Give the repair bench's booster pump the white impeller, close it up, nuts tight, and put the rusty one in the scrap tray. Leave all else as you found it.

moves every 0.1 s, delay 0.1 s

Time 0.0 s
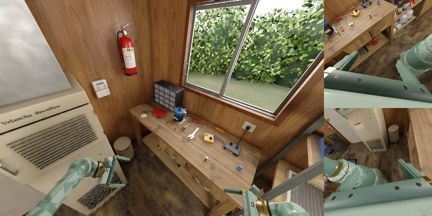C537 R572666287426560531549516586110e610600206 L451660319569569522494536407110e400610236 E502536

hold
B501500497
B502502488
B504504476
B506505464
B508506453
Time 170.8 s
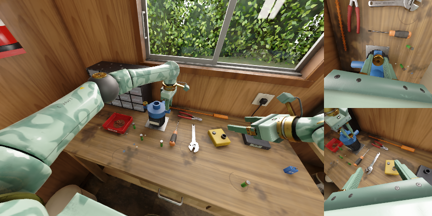C542 R575584322466565568590500544090e634560225 L509605371500600500458500409029e454545324 E517541

L500502499
L500502500
L500502500
hold
hold
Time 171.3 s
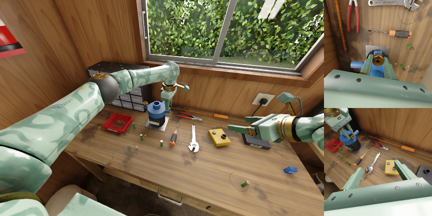C542 R575584322466565568590500544090e633560225 L509606372500600500458500409029e454546324 E517541

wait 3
L499498499
hold
hold
L500499500
hold
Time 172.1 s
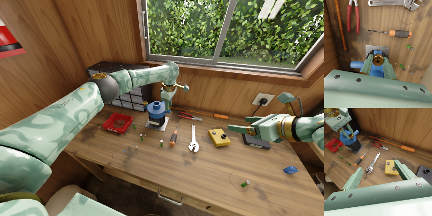C542 R575584322466565568590500544090e633560225 L509606372500600500458500409029e454546325 E517541

L500500499500501500500
L500501499500503500500
L500503500500510500500
L500502500500530500500
L500501499500550500500
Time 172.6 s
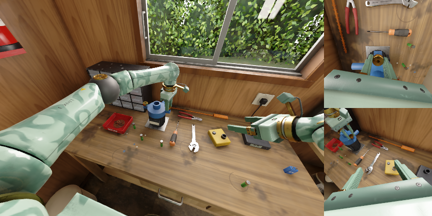C542 R575584322466565568590500544090e634560225 L509607372500600500441500419029e454547324 E517541

L500499499500560500500
L500499499500562500500
L500499498500562499500
L500499498500563499500
L500499498500562499500
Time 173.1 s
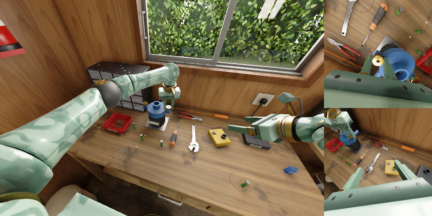C542 R575584322466565568590500544090e633560225 L509607372500600500401500516029e454551324 E517541

L500499498500563499500
L499499498500562500500
L499499499500563500500
L499499499499563500500
L499499499500562500500e500503499
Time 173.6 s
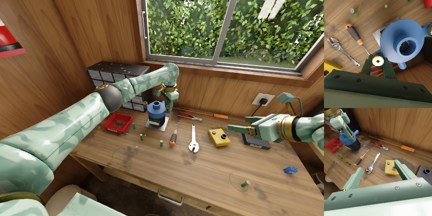C542 R575584322466565568590500544090e633560225 L509607372500600500471500596029e455555323 E517541

L499499499500563499500
L499499499499563500500
L499499499500562500500
L499499500500562500500
L499499500500562500500
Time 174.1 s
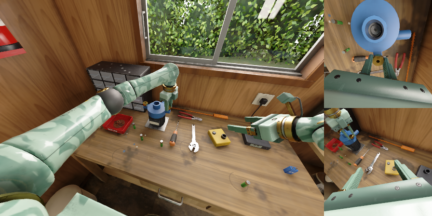C542 R575584322466565568590500544090e633560225 L509607372500600500574500567029e456558323 E517541

L499499500500562500500
L499499500500562500500
L500499500500563500500
L500499500500563500500
L500499500500562499500
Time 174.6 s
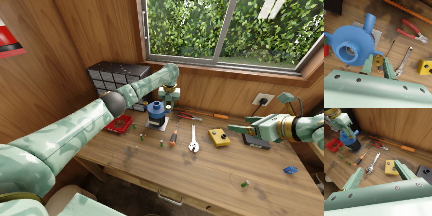C542 R575584322466565568590500544090e634560226 L509607372499600500593501463029e457560322 E517541

L500499500500563499500
L500499500500558499510e501500501
L500499500500534499500
L500499500500505500500
L500500499500473500500
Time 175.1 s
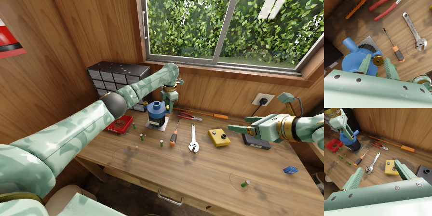C542 R575584322466565568590500544090e634560225 L509607372500600500545500411039e458561322 E517541

L500500499500450500500
L499500499500439500500
L499499499500438500500
L500499499500437500500
L501499499500437500500
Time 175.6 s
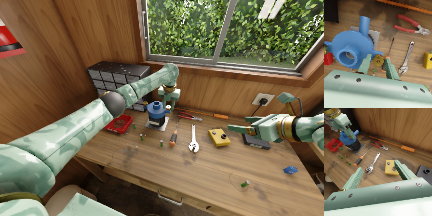C542 R575584322466565568590500544090e634560225 L509607372500600500600500491039e456560322 E517541

L500500500500438500500
L499500500499438500500
L499500499499438500500
L500499499500438501500
L500499500500437501500e498491502
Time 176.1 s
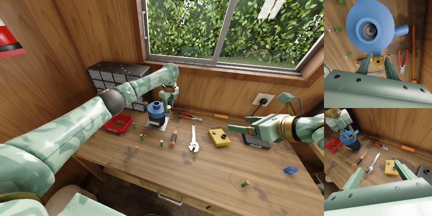C542 R575584322466565568590500544090e634560225 L509607372500600500552500585039e456558323 E517541

L500499500500437500500
L499499500500437500500
L500499499500438500500
L500499499500438500500
L500499499500438500500
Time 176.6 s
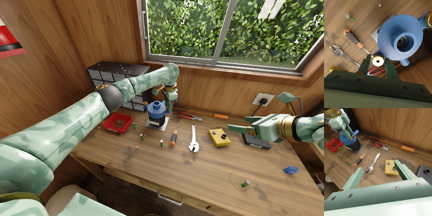C542 R575584322466565568590500544090e634560225 L509607372500600500445500584039e455554324 E517541

L499499500500438500500
L499500500499438500500
L500500500500438500500
L500499499500438500500
L500499499500438500500
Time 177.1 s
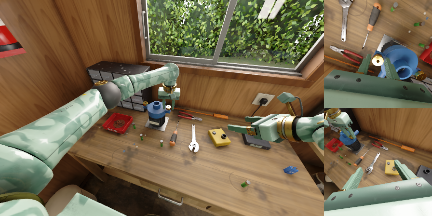C542 R575584322466565568590500544090e633560225 L509607372500600500401500488039e454551324 E517541

L499499500500438500500e500489501
L500499500500438500500
L499499499500442500481
L500500499500465500500
L499500500500495500500
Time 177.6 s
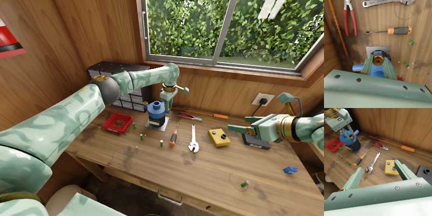C542 R575584322466565568590500544090e633560225 L509607372500600500454500411029e454547324 E517541

L499500499500527500500
L499500499500550500500
L499500499500561500500
L499500499500563500500
L500500499500562500500
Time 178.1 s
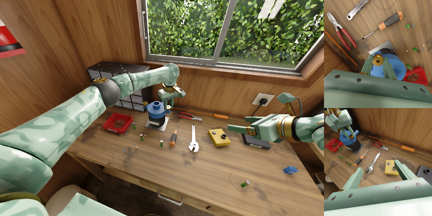C542 R575584322466565568590500544090e633560225 L509607372500600500404500472029e454550324 E517541

L500500499500562500500
L500500499500563500500
L500500499500563500500
L500500499499562499500
L500500499499563500500e501504498
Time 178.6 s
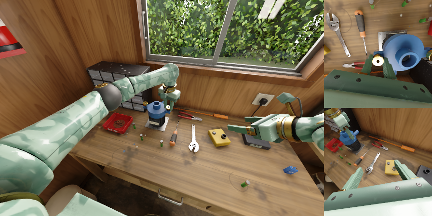C542 R575584322466565568590500544090e633560225 L509607372500600500433500574029e455554323 E517541

L500500499500562500500
L500500499500563500500
L500500499500562500500
L500500499500562499500
L500500499500563499500
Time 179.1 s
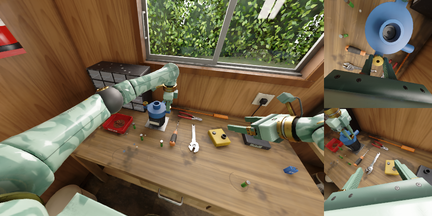C542 R575584322466565568590500544090e633560225 L509607372500600500537500593029e456557323 E517541

L500500499500563500500
L500500499500562500500
L500500499500563500500
L500500499500563499500
L500500499500562499500
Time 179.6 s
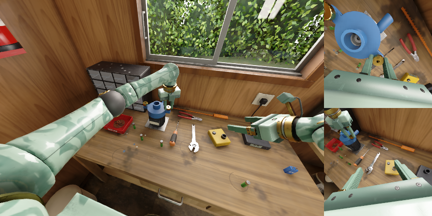C542 R575584322466565568590500544090e633560225 L509607372500600500600500496029e457560322 E517541

L500500499500562500500e500501500
L500500499500563500500
L500500499500563499500
L500500499500558499500
L500500499500538500500
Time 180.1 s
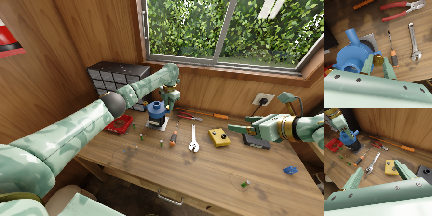C542 R575584322466565568590500544090e634560225 L509607372500600500551501414028e457561322 E517541

hold
hold
hold
L500500499500497500511
L500500499500490500500
L500500499500470500500
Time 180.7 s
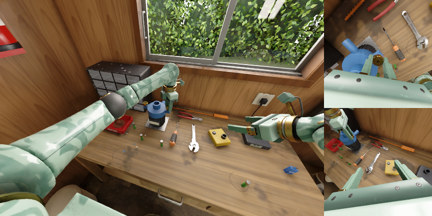C542 R575584322466565568590500544090e634560225 L509607372500600501542501409039e458561322 E517541

L499499500500450500500
L499499500500440500500
L499499500500438500500
L500499500500438500500
L500499500500438500500
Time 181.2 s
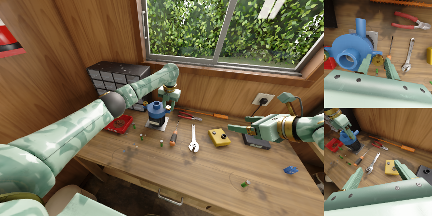C542 R575584322466565568590500544090e634560225 L509607372500600500598500480039e457560322 E517541

L500499499500438500500
L499500499500437500500
L500500499500437500500
L500499500499437500500e499491502
L500499500499437500500
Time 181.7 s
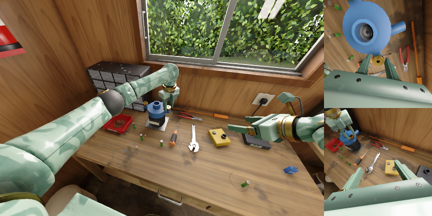C542 R575584322466565568590500544090e634560225 L509607371500600500561500579039e456557323 E517541

L499499500500437500500
L499500499500438501500
L500499499500438501500
L500499499500438500500
L500499500500437500500
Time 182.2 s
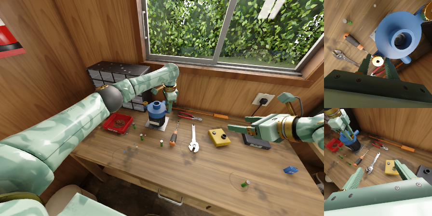C542 R575584322466565568590500544090e634560225 L509607372500600500456500590039e455554324 E517541

L499499500500437500500
L500500499500438500500
L500500499500438500500
L500499500500438500500e499490501
L499499500500438500500
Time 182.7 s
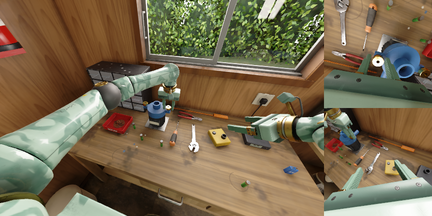C542 R575584322466565568590500544090e633560225 L509607372500600500400500499039e455551324 E517541

L499499500500437500500
L499499499500437500500
L500499499500443500481
L500500500500467500500
L500500500500495500500
